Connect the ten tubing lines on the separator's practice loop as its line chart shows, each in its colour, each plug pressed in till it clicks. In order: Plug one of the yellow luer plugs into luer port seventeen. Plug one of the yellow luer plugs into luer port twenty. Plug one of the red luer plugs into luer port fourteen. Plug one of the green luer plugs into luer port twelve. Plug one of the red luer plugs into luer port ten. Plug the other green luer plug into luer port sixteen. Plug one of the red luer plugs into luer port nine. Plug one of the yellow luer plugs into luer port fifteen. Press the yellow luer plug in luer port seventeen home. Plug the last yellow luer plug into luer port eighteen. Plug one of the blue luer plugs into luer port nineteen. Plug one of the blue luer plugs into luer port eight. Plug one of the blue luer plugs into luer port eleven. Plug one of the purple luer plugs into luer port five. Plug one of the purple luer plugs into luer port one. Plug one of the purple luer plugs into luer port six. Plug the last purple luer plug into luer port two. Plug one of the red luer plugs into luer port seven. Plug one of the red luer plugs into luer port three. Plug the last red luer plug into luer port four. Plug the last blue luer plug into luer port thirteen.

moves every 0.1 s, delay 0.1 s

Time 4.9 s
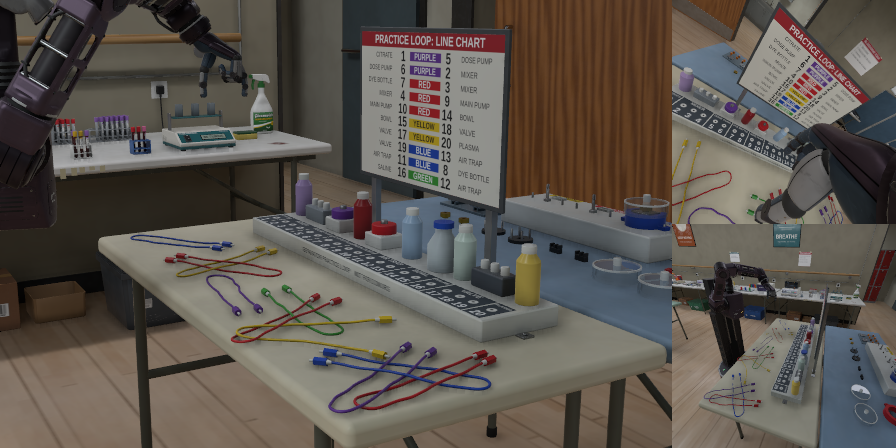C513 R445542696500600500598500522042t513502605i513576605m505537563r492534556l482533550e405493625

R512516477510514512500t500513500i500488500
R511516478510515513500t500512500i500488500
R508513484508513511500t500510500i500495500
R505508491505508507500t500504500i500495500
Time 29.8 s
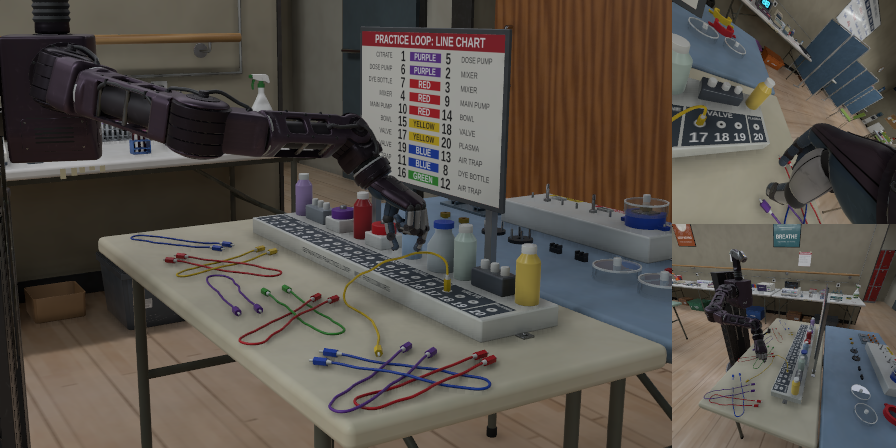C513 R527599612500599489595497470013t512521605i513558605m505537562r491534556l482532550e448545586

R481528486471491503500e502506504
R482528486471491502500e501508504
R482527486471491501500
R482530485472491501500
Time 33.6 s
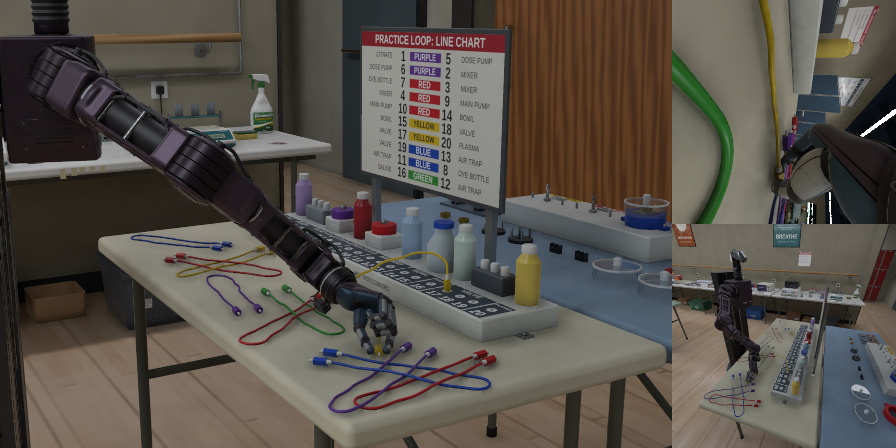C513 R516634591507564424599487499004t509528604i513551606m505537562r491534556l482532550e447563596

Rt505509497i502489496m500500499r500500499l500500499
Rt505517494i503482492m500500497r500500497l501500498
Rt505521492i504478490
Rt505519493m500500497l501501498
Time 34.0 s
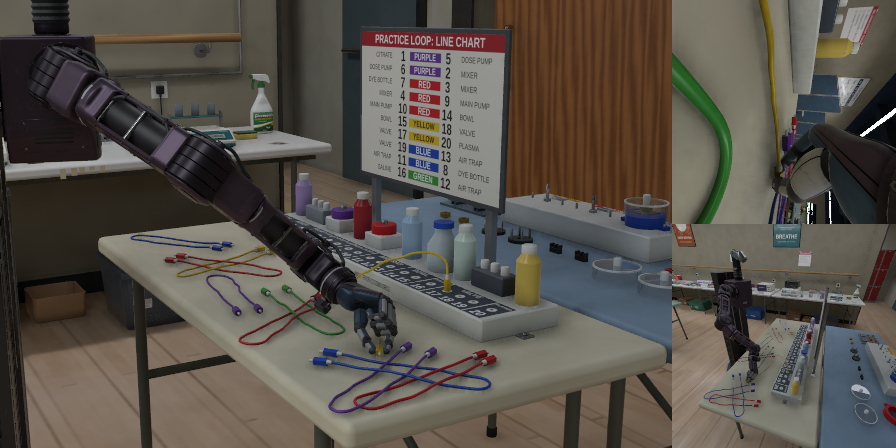C513 R516634591508564424599487499000t509530604i513550606m505537560r491534554l482532549e447563596

Ri504478490m500500497r500500498l501500498
Rr500500498
Rm500500497r500500498l500500498
hold
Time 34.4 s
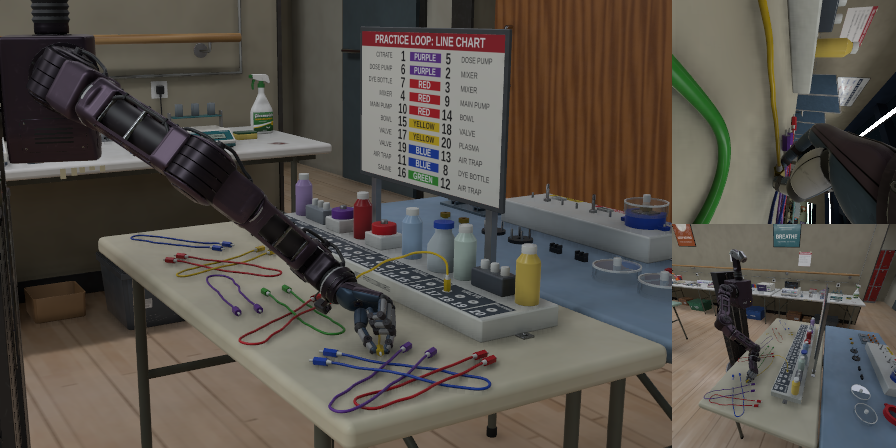C513 R516634591508564424599487499000t509531604i514550606m505537557r492533552l483533547e447563596

R498502501m500500498r500500498l500500498
R498498501m500500498r500500498l500500498
R499491502
R500477504503500500500
R502464507506499498500t505512496i501485494m500501498r500501498l500501499
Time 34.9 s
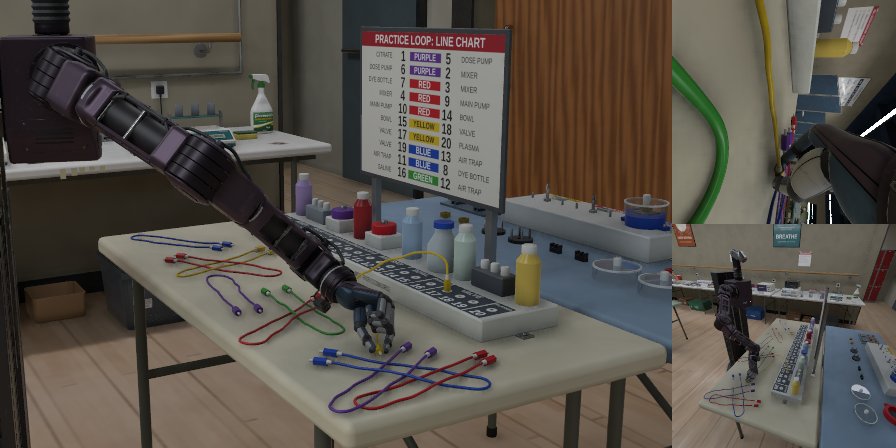C513 R516633591507564424599487499000t509531604i515549606m505537554r492533549l482533544e447562595

R503461508511498496500t505507498i500490496
R503468508515498494500t506510497i501488495
R502478506513498495500t505513496i502486495r500501499l500501500
R500488504508499497500t504512496i502489496
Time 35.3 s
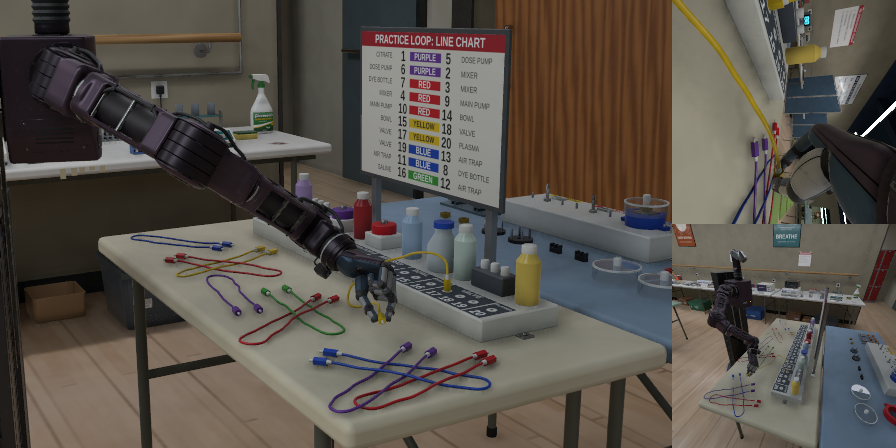C513 R517620594512574433599483499002t509529604i513548605m505538552r492534548l482534543e445555586

Rt503510497i501491497r500501500
Rr500501500
hold
hold
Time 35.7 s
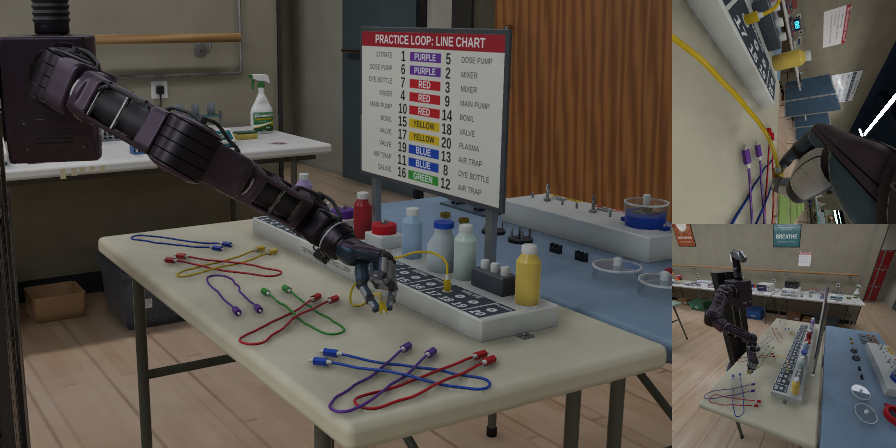C513 R518618595515578439598481498002t510529604i513549606m506538552r492535547l482535543e444553584

B503497500
B510488500
R501500500 B521476500
B531466501
B537459501
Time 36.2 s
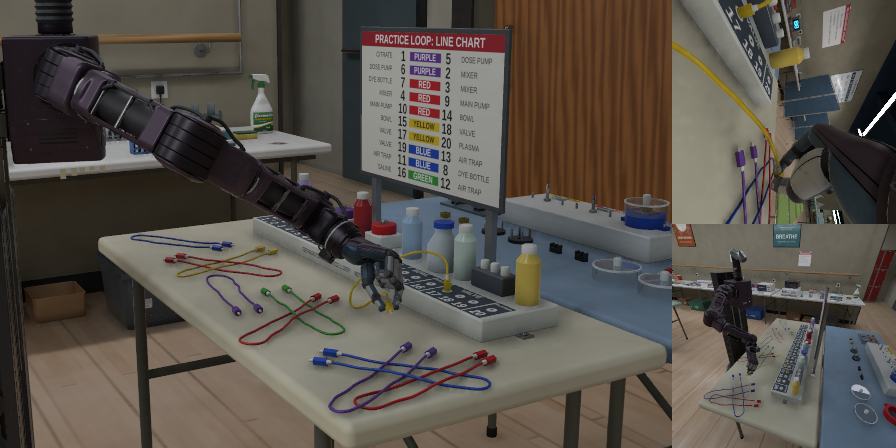C513 R522617592515578439598480499002t510529604i513549606m506538552r492536547l482535543e449553580

B537458501
B533462500
B525472500
R496496503500500499500 B515483500
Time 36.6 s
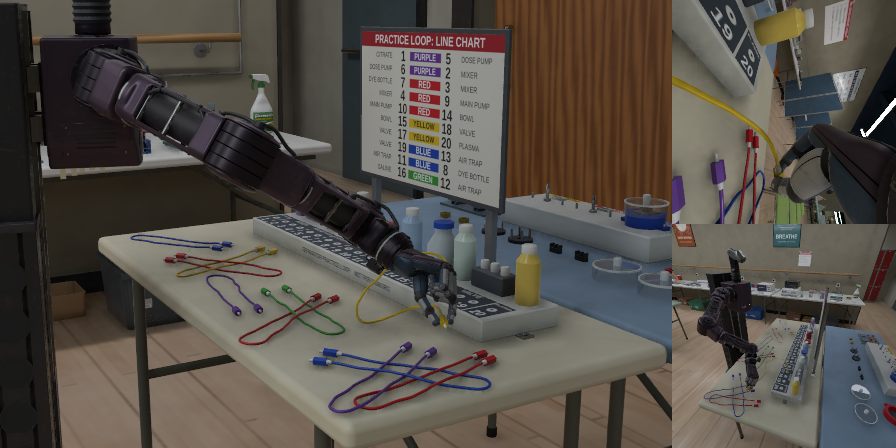C513 R542618579514578439598481499002t510529604i513549606m506538552r492536547l482535543e467553568

hold
hold
hold
R500500500
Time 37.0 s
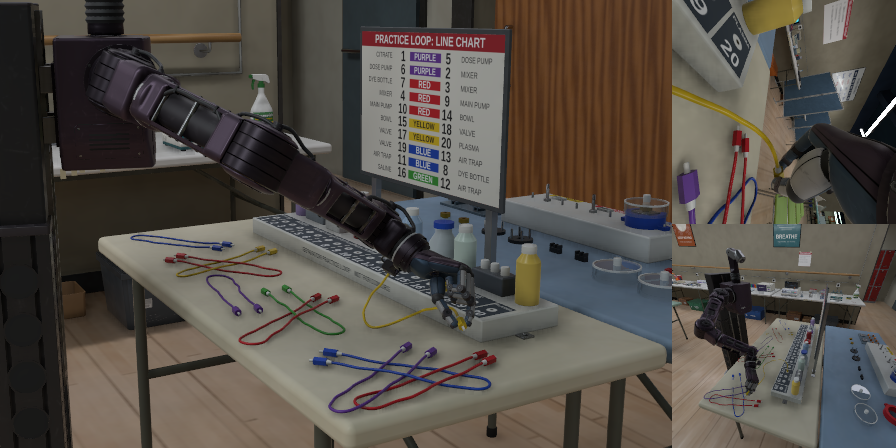C513 R546617577515578439598480499002t510529604i513549606m506538552r492536547l482535543e472553565

hold
hold
hold
hold
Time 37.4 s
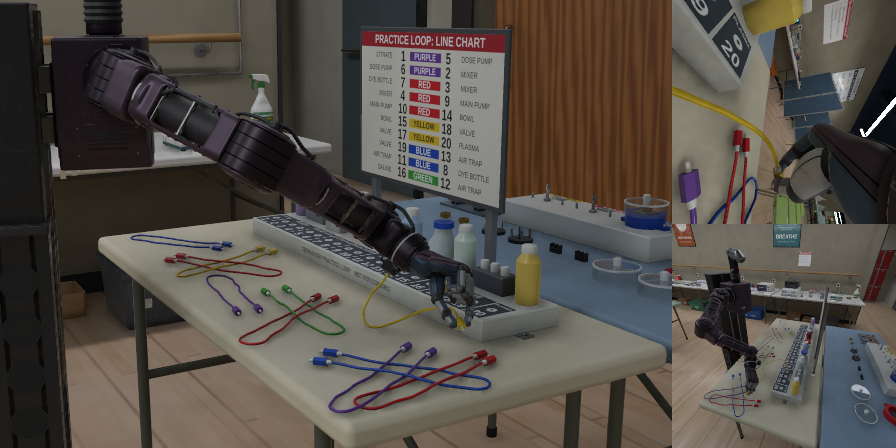C513 R546618577515578439598480499002t510529604i513549606m506538552r492536547l482535543e472553565

R502498506
R505498511502500499500
R508494519510501496500
R509491522520503493500t502510497i502490497
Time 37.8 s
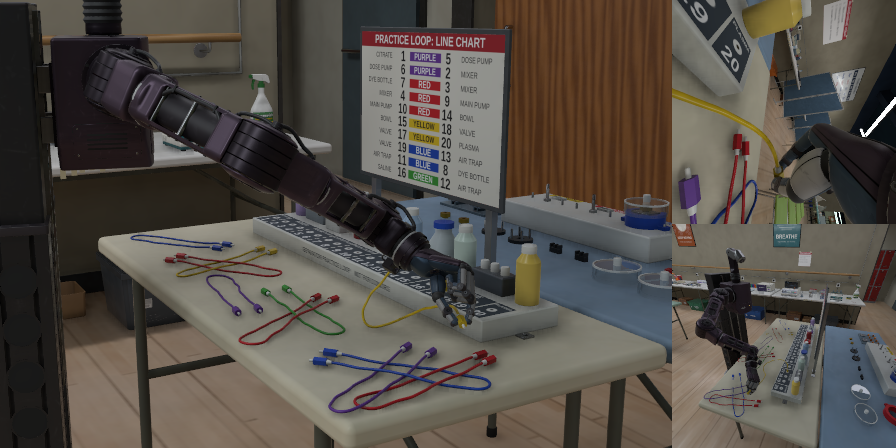C513 R547617579515578440598480498002t510529604i513549606m506538552r492536547l482535543e473553566

R509489523528504492500
R509490522531504492500i502489496
R509490521532504492500t503510497
R509491521532505492500
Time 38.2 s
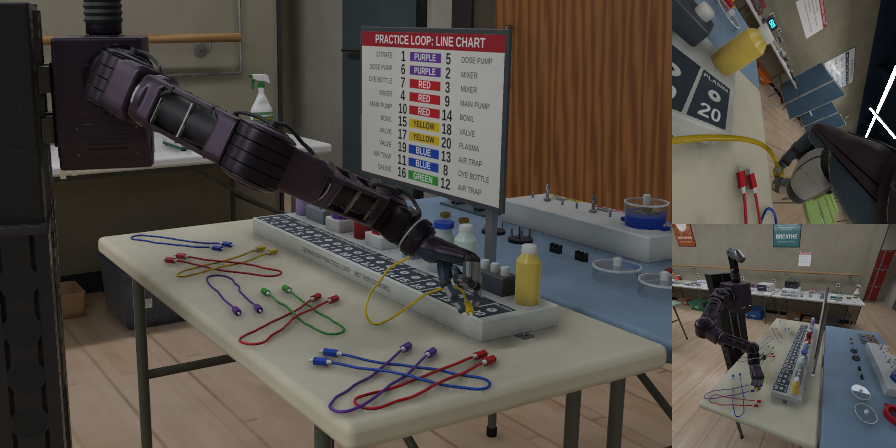C513 R551615588521592467595473486001t509529604i514548606m506538552r492536547l482535543e472553565

R508492520532506493500t504513496i502488495e496500495
R509493520532506494500t504515495i502486494
R508493519532505495500t505517494i502484493
R508495519532505496500t505515495i501487495
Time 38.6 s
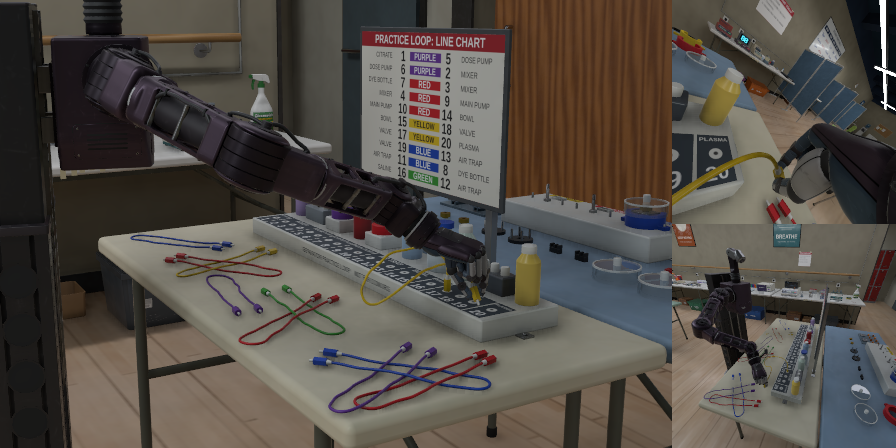C513 R555612598529595507591475467001t508529604i514547605m505538552r492536547l482535543e470553563

R509497518531505496500t507517494i503485494
R510502518530505497500t507515495i503487495
R511510516523504498500t506513496i501489496r499501499
R511517513516503499500t506510497i499491496
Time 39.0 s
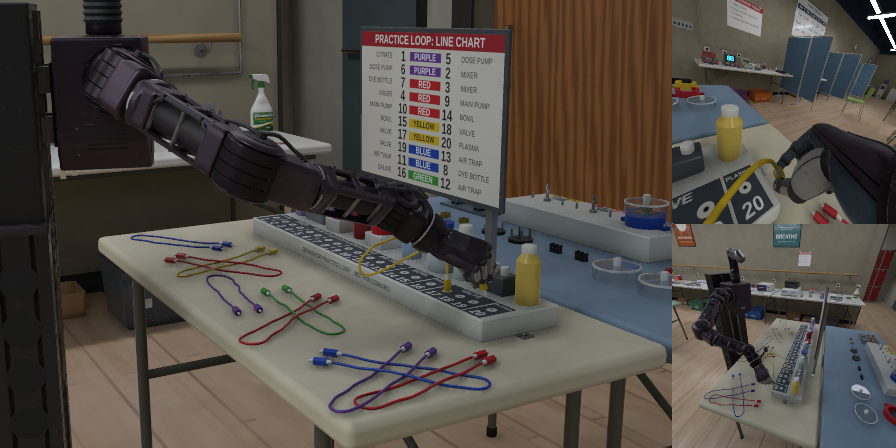C513 R559610606535583544587488453000t507530604i516547605m505538552r492536547l482535543e469557563

R508515509t506509498i499492497
R504509504t507511497i502489496
R500503501500500500500t506509498i501491497
hold
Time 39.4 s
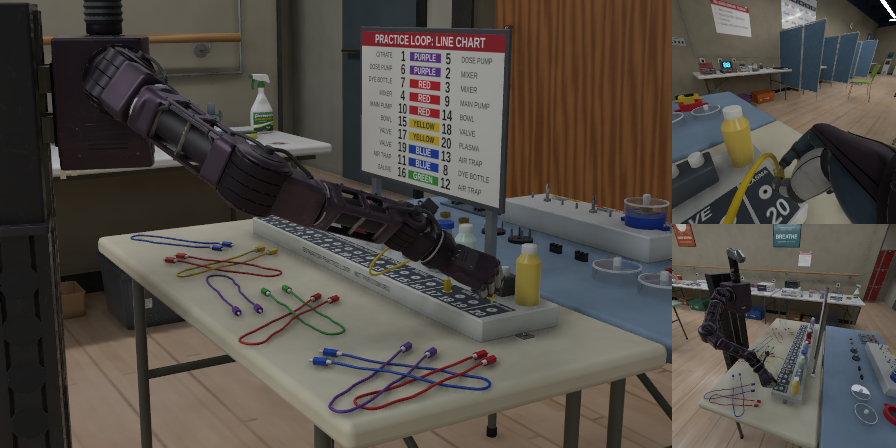C513 R563616610537575554586495449001t509529604i514548605m506538552r491536547l482535543e470562568

Rt504510497
hold
hold
hold
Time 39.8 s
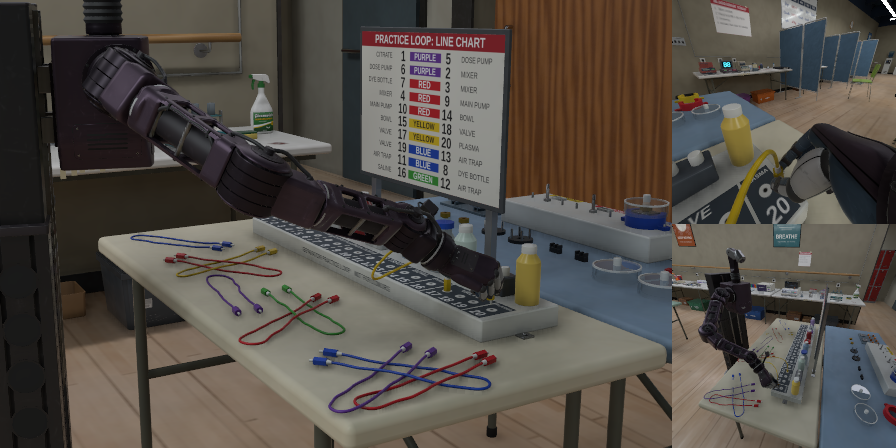C513 R563616610536575555586495449002t510529604i513549605m506538552r491536547l482535543e470562568

hold
hold
hold
hold
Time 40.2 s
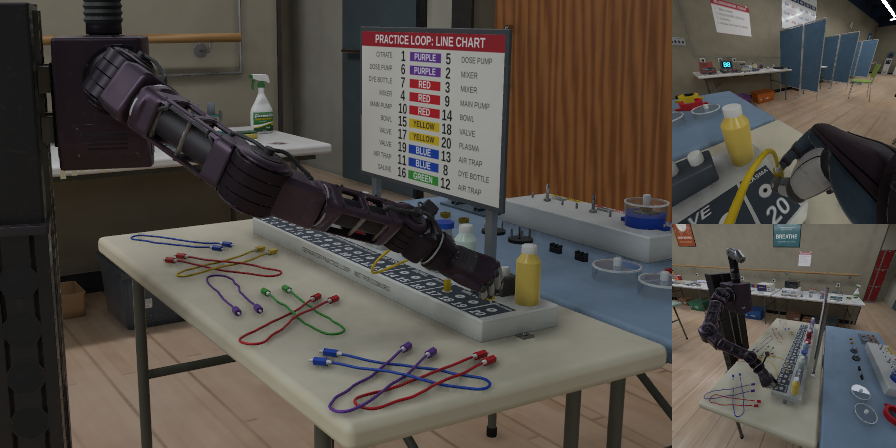C513 R563616610537575555586495449002t510529604i513549605m506538552r491536547l482535543e470562568

hold
hold
Rt502510497
R500500502t502513496i502488496
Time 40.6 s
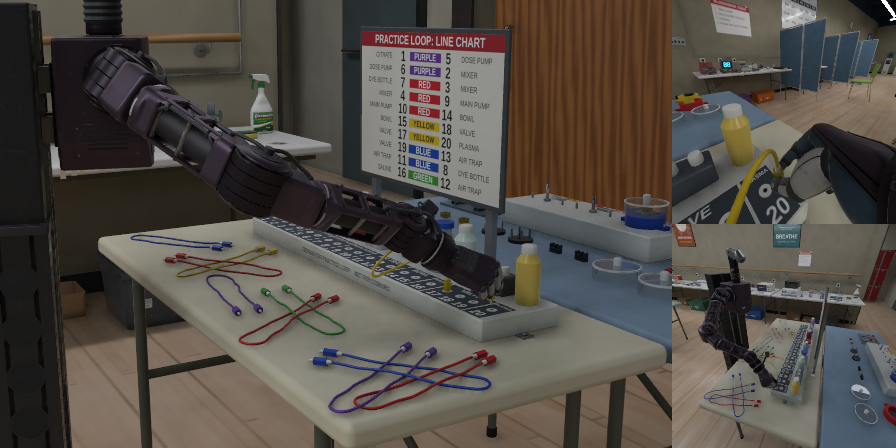C513 R563616610537575555586495449002t510529604i513549605m506538552r491536547l482535543e470562568

R501501505501500501500t502514495i502487495
R502502509502500502500t503514495
R502504511503500503500t504514495
R502505511503500503500
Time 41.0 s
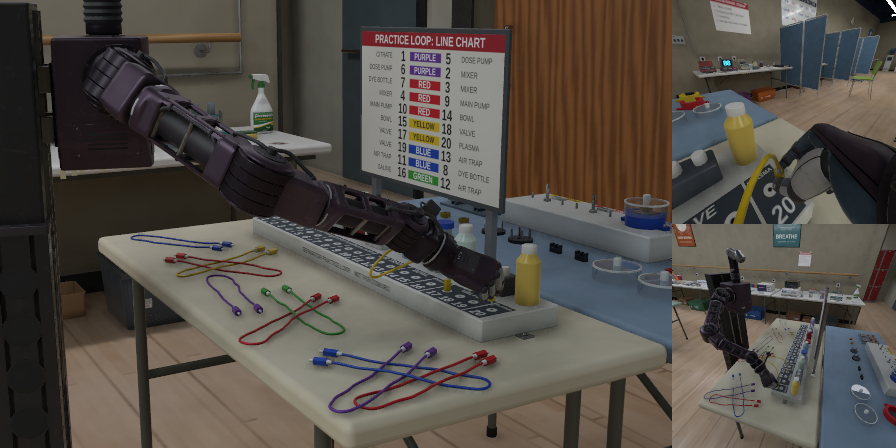C513 R563617612535575556586498449001t508530604i513548605m506538552r491536547l482535543e471562570

R502505508
R501504505
R499504502500500501500
R499503501e502498502
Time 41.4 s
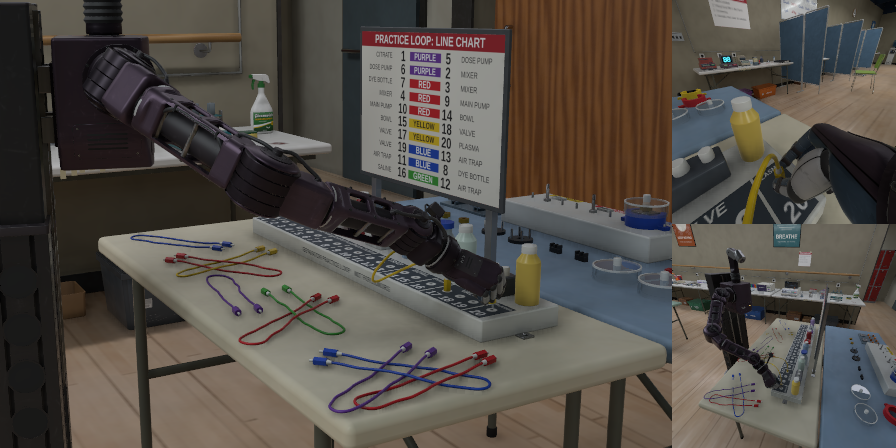C513 R564619615533575558586501449001t508530604i513548605m506538552r491536547l482535543e473563573

R499503500e501498501
R499503501e501500502
R499504501t506513496
R499505501t505515495i503486495
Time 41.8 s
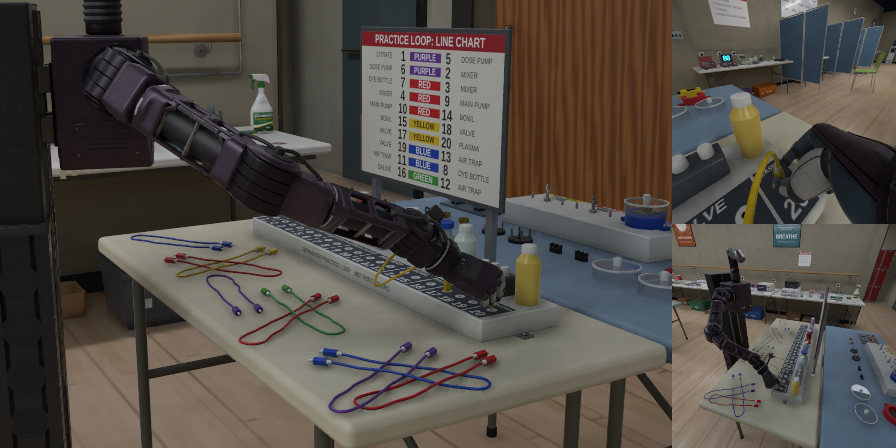C513 R564620615533575558586501449001t509530604i513548605m506538552r491536547l482535543e473563573

R498506501t505518493i503483493
R498506501t504521491i503481491
R500506502t504524490i503478490
R501506501t505526488i504476487
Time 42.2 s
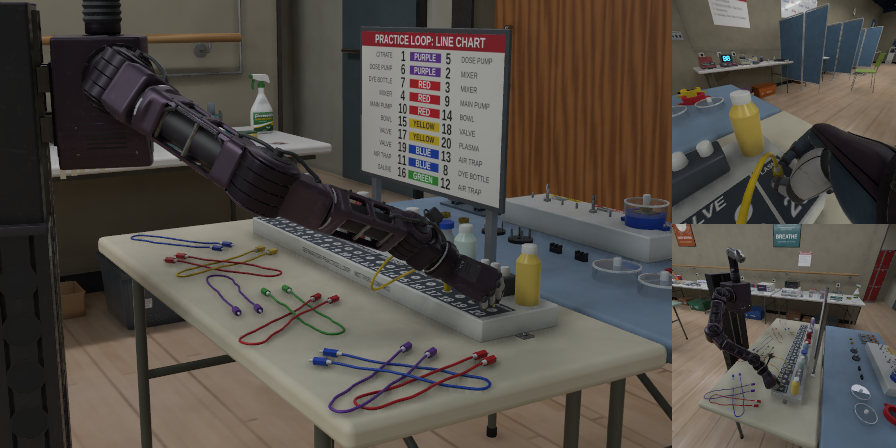C513 R564621615533575558586501449000t510530604i515548605m505538552r491536547l482535543e473564574

R501507500t506528486i504474485
R500508498i505474486
R498508499
hold
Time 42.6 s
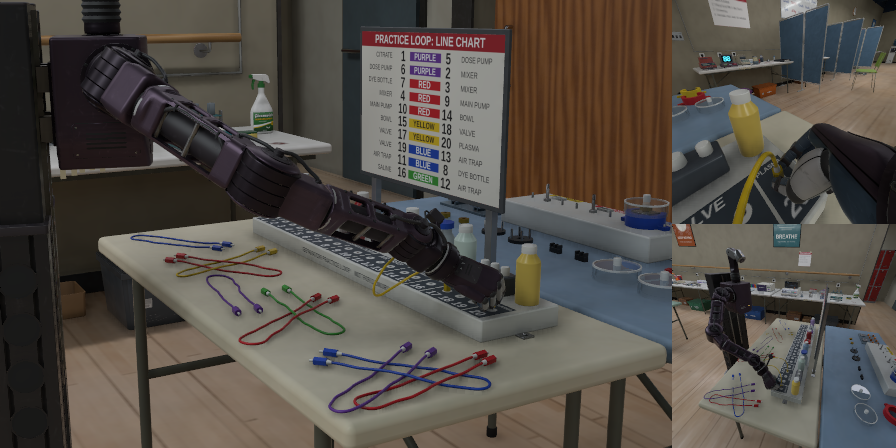C513 R564622615533574558586501449000t510530604i514547605m506538552r491536547l482535543e473564575

R498508502
R499509502
hold
R500509501
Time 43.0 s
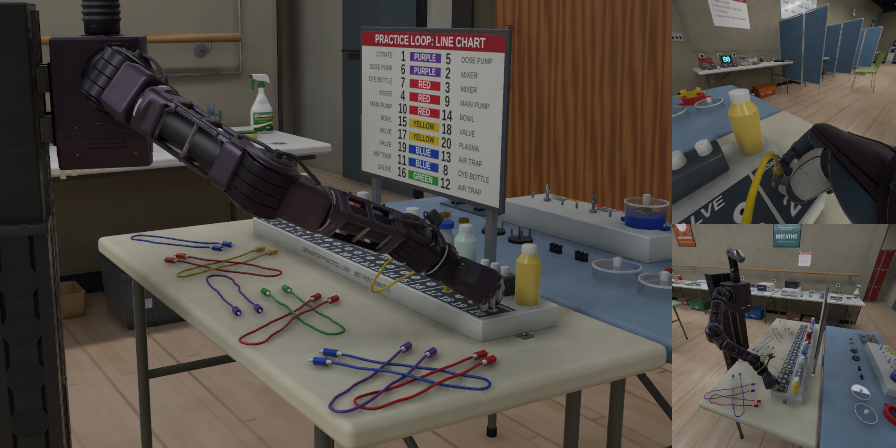C513 R564622615534574558586501449000t510530604i514547605m506538552r491536547l482535543e473564574

hold
hold
hold
R500506501t505529485i505472484
R500504501500500502500t505530485
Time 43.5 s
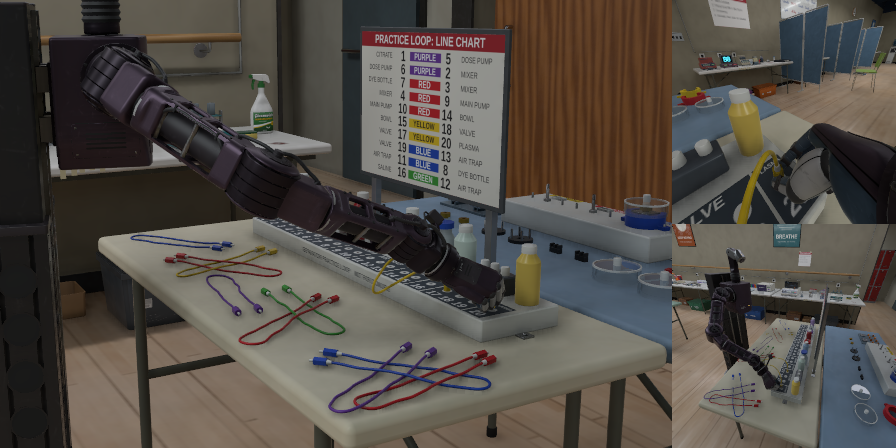C513 R564622615533574558586501449000t510530604i514547605m506538552r491536547l482535543e473564575

R500503501500500504500
R500503501500500505500
R501503500501500506500
R501504500501500505500
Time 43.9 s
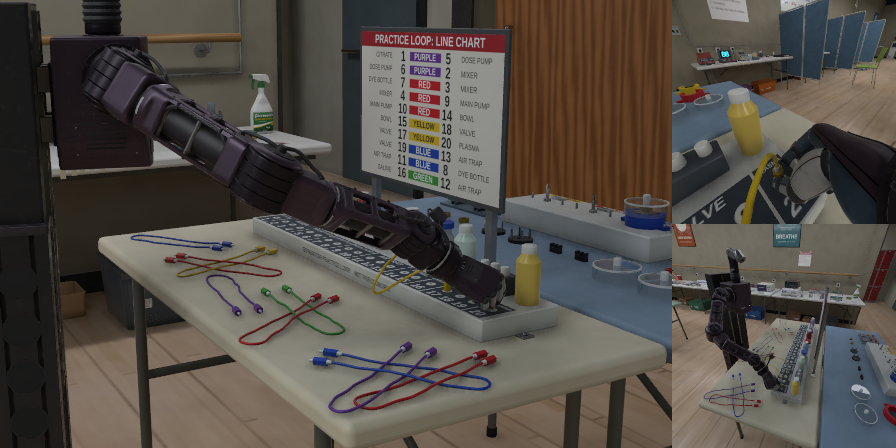C513 R564622615530575559586505449000t509530603i514547605m506538552r491536547l482535543e474563575

R501505500500500504500
R500507500500500503500
R500508500
R500509500
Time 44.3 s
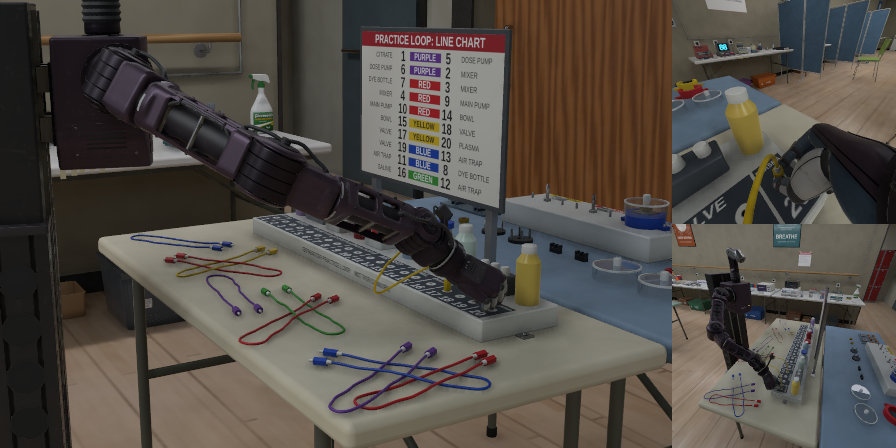C513 R564622615527575560586510449000t509530603i514547605m506538552r491536547l482535543e476560576

R500510500
hold
R500507501t508530485
hold
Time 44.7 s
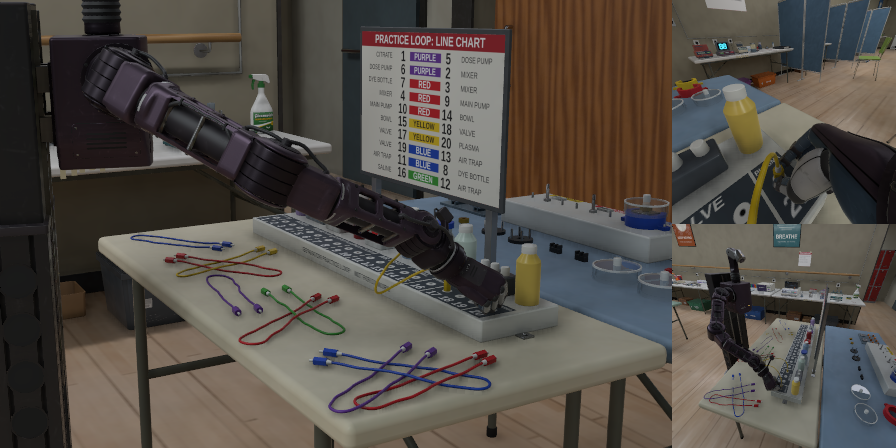C513 R564623614527575560586510449000t508530603i514547605m506538552r491536547l482535543e476561576

hold
R499503501t504516494i502485493
R499500501t499500500i500499500
R500499501t500498500i500502500
R499499500t500496500i499504500
R498495498t502492500i499508500m500499502r500500501l500500501
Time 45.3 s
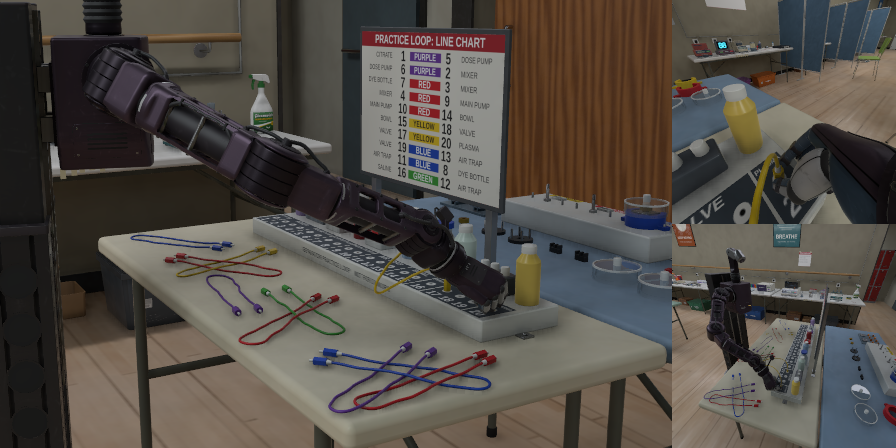C513 R565623614526576560586510449002t508528604i515549606m505538552r491536547l482535543e476560576

R495488495t503492500i498509499m500499505r501497503l500499503
R490474489t503495501i498505500m500500506r500499504
R482463486499499499500i499502500m500500505r500498504l501499504e486477466
R475458489497493493500t502500500m500500502r500499505
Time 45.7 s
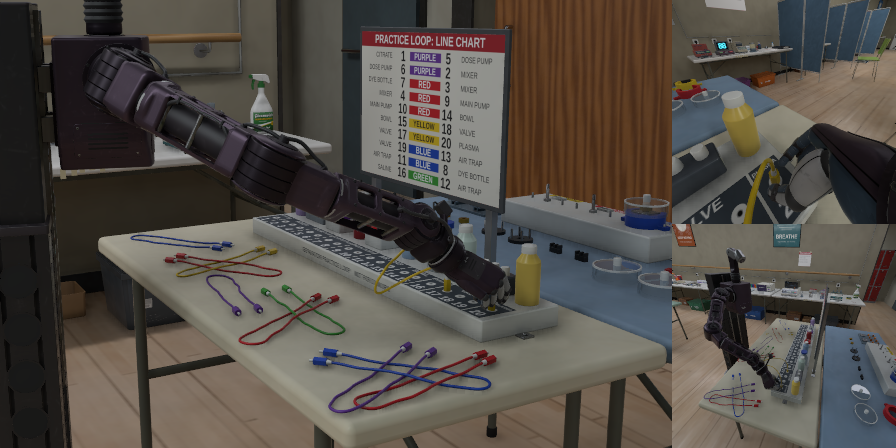C513 R563618612526576559585510449014t511521604i513557605m506537557r492534550l481534545e474558571

R471460497494485487500t501501500m500500502l500500502
R470467506492479483500m500500502r500501503l500500501
R471475513491477482500r500500501l500499502
R472482517490477481500m500500502r500500501
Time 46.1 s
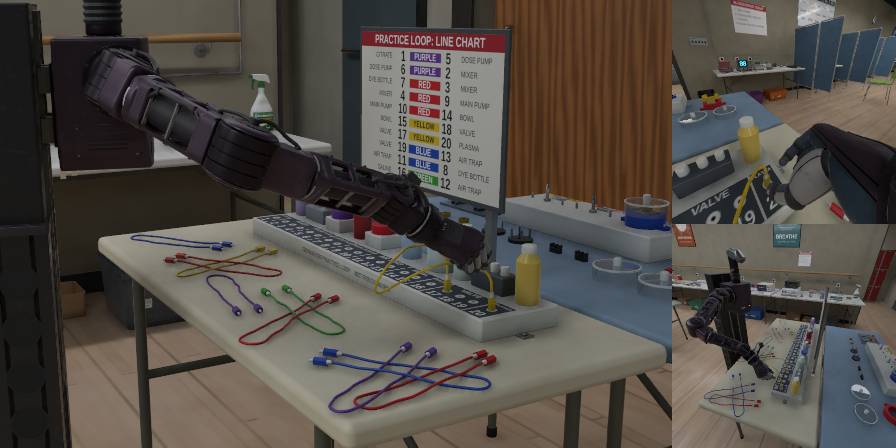C513 R553603610528576558593494463014t512521604i513558605m506537560r492534554l482533548e466551557

R473486518490477480500
R474489518490476480500
R474491517490476481500
R474492517490477481500
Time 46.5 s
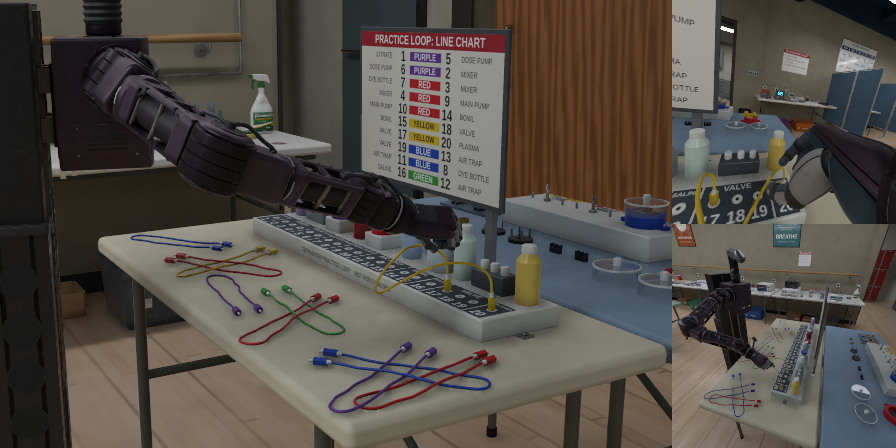C513 R543597616530577557594466496013t512521604i513558605m506537562r492534555l482532550e458552552

R475494517491477480500
R475496517491476480500
R475498517490476481500
R475498517490477481500
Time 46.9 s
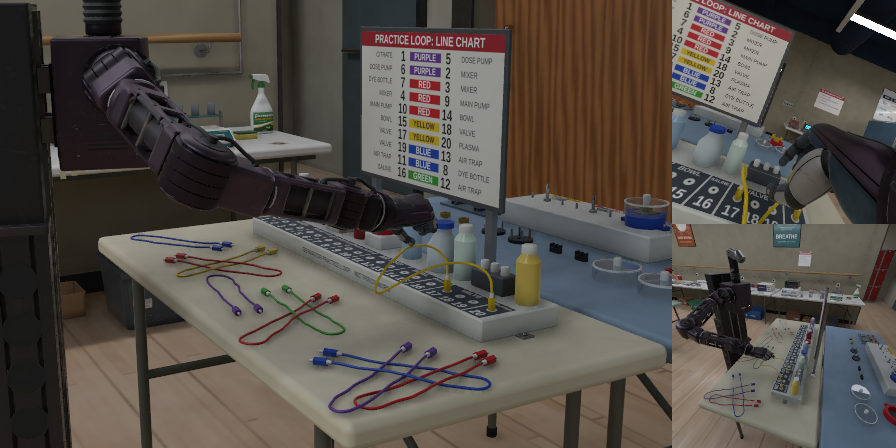C513 R533595622533576556577444530013t512521604i513558605m506537562r492534555l482532550e452556549

R475499517490477480500
R475501517491477480500
R475503517490477480500
R476506516490477481500
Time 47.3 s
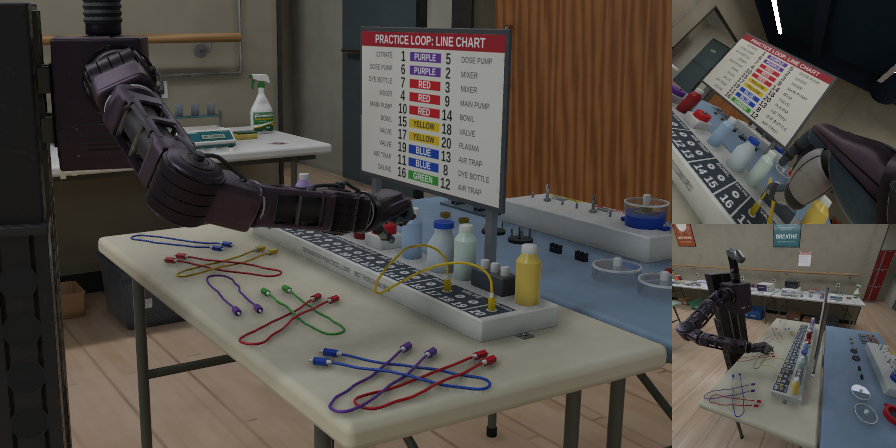C513 R523594629536574557546433558013t512521604i513558605m506537562r492534555l482532550e448562549

R476508516490477481500
R477509516490476481500
R477511516490476481500e502511508
R477514516490477481500
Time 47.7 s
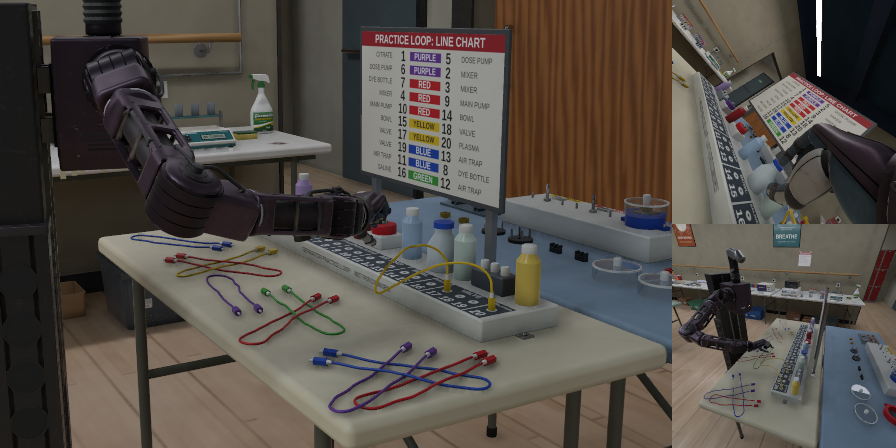C513 R514597635537572558507435576013t512521604i513558605m506537562r492534555l482532550e448565551

R477517515490477481500
R477520515490477480500
R478523515490477480500
R478526515490477481500
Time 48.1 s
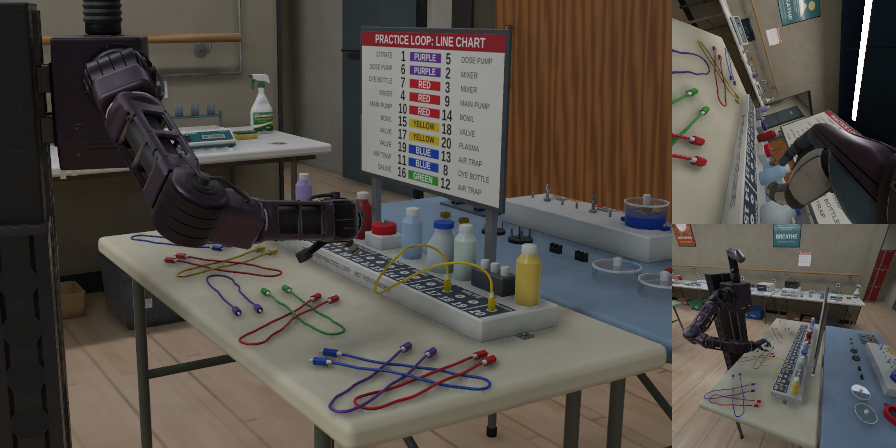C513 R505604640538570560466450579013t512521604i513558605m506537562r492534555l482532550e449569554

R479527515490477481500
R481529515490478481500
R483530514490479482500
R488528512492484487500
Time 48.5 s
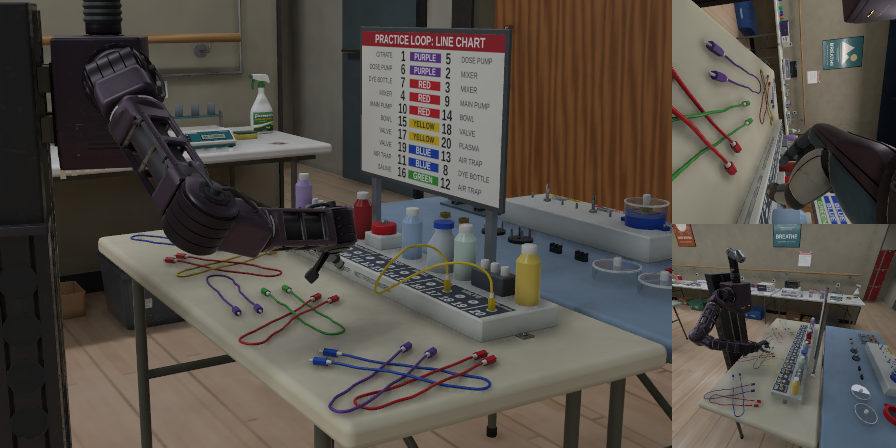C513 R497614646537568563432474568013t512521604i513558605m506537562r492534555l482532550e452573559

R493526509494489491500
R497518506
R499510503
R499504502500500500500
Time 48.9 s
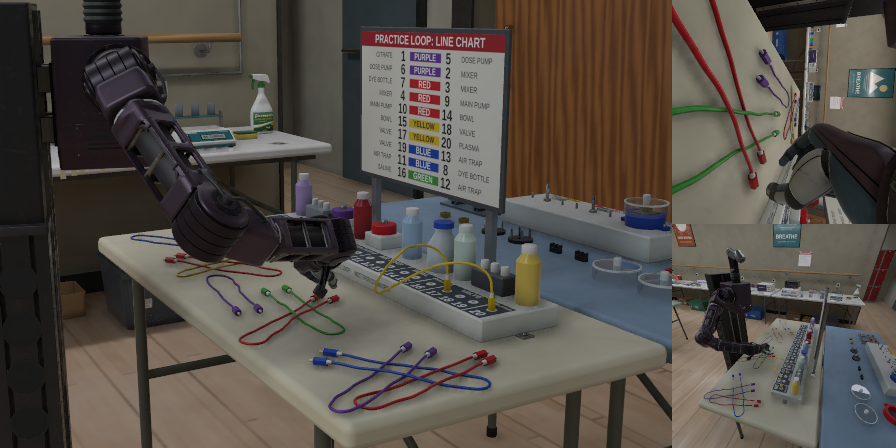C513 R493625650536568564419490557013t512521604i513558605m506537562r492534555l482532550e454577564

R499501501
hold
hold
hold
R502501504
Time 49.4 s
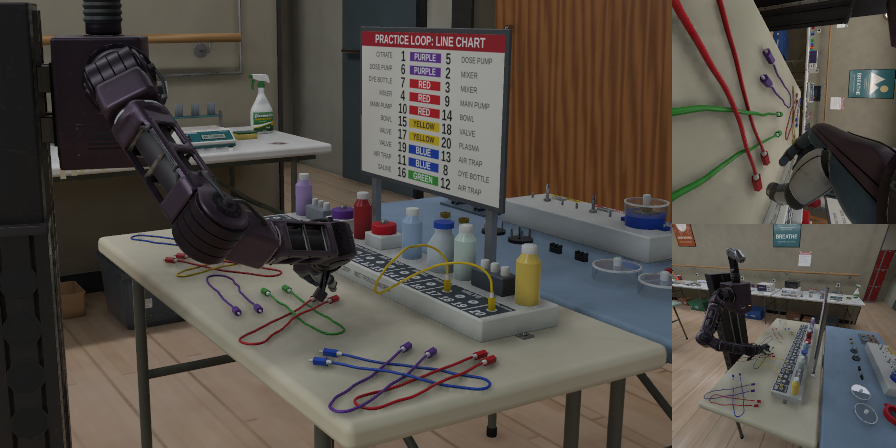C513 R493626650536568564419489557013t512521604i513558605m506537562r492534555l482532550e454578565

R505504508
R507507512
R508511513500500499500
R506514510
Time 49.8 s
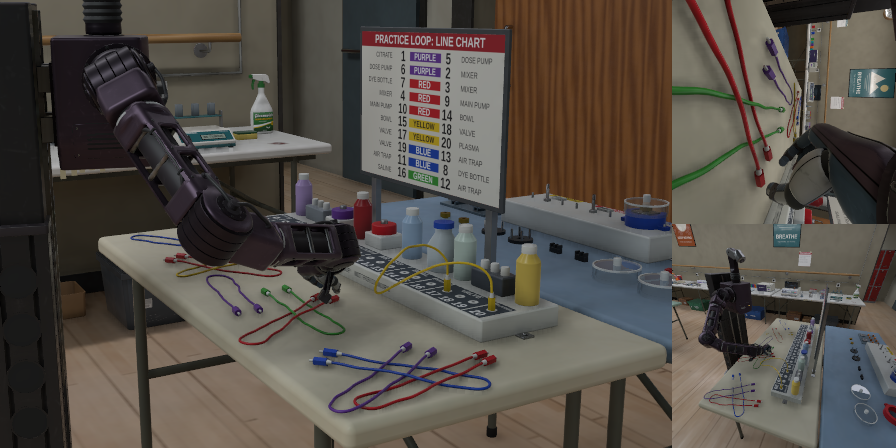C513 R495628653536568564419489557013t512521604i513558605m506537562r492534555l482532550e456579568

R502517506
R500513502
R499508501
hold
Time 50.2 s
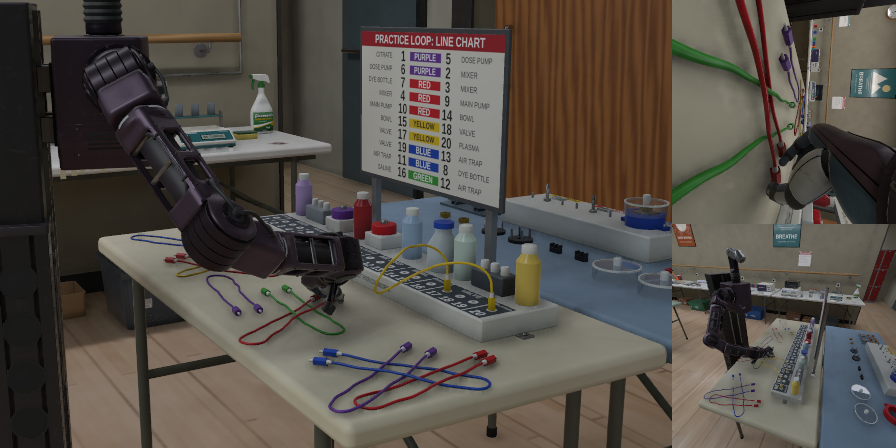C513 R497633655537567564419490557013t512521604i513558605m506537562r492534555l482532550e456583572

hold
hold
Rt501505500i500495500
hold
Ri500495500
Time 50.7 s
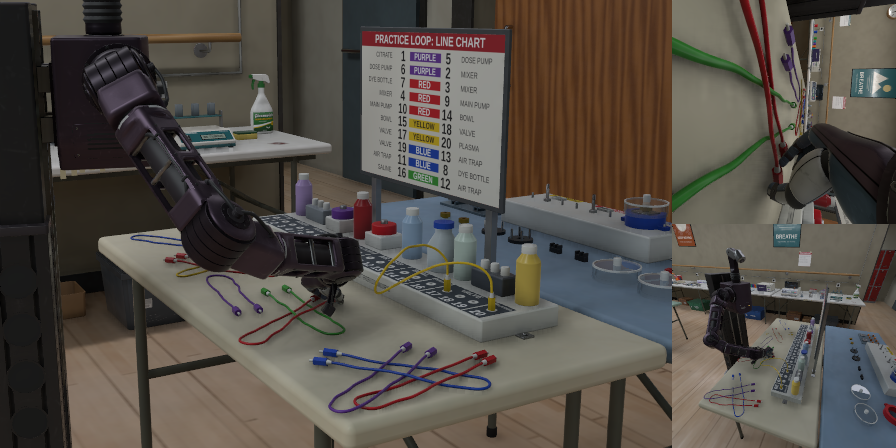C513 R497634655537568564419490557010t511523604i513555605m506537562r492534555l482532550e456583572

Rt501504500i500495500
Rt501504500i500495500
Rt501504500i501494500
Rt501505500i501494500
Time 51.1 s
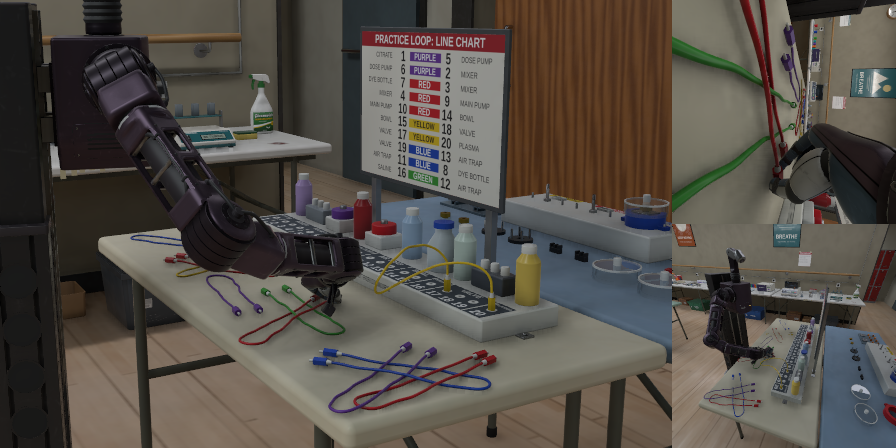C513 R497634655537568564419490557003t512527605i513550606m506537562r492534555l482532550e456583572

Rt501506498i501493497
Rt502512495i502487494m500500498r500500498l501501498
Rt502512496i502489495m500500497
Rt502510497i502492497r500500497
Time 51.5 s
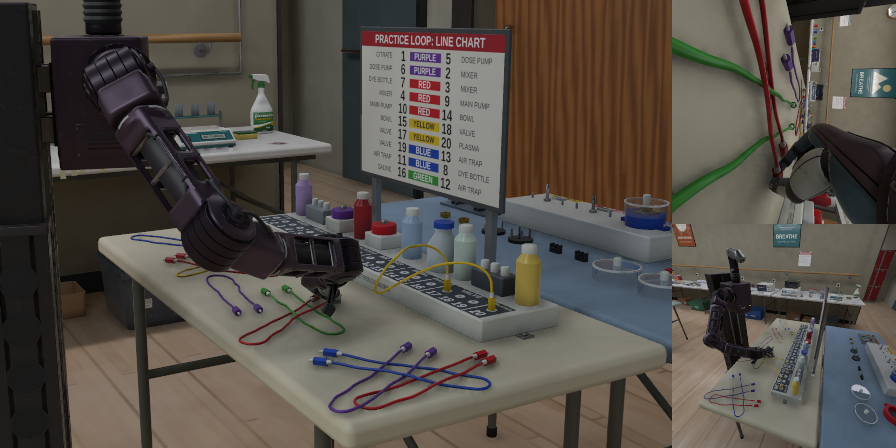C513 R497634655537568564419490557002t512528604i513547605m506537561r492534554l482533549e456583572

Rm500500497l501500498
Rt502509497i501492497r500500498
Rm500500497r500500498l500500498
hold
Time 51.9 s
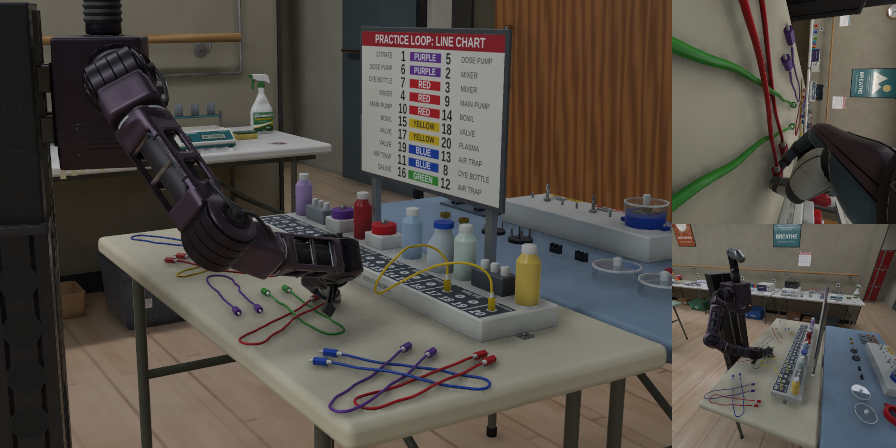C513 R497634655537568564419490557002t512528604i514548605m506537557r492533552l483533547e456583572

Rm500500498r500500498l500500498
R499495500m500500498r500500498
R499487500500501500500
R497473498501505504500m500500498r500501498l500501498
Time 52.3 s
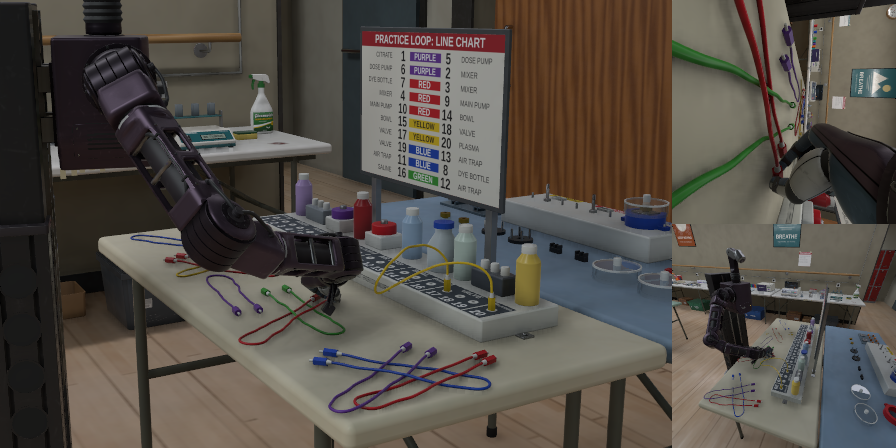C513 R496632655537568564419490557002t512528604i513548605m506537555r492533549l482533545e456583572

R494463496503510509500
R491462495506516515500
R491469494507520519500t502511496i502490496m500501499r500501499l500501499
R493476495508522522500t502513496i502488496
